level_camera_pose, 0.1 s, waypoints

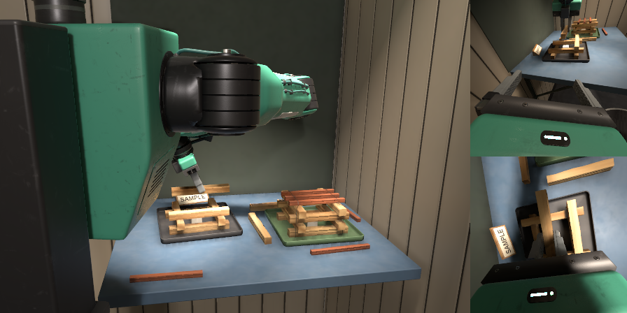R -108 390 1129, 37 92 16, 23 8 -97, 21. L -474 398 1029, 83 24 50, 43 30 -85, 110. Base. Camera 510, 0 25 97, 100 0 0
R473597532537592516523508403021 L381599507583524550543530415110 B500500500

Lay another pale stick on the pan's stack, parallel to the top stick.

R468600542538592511519504402000 L382599507583524550543531415110
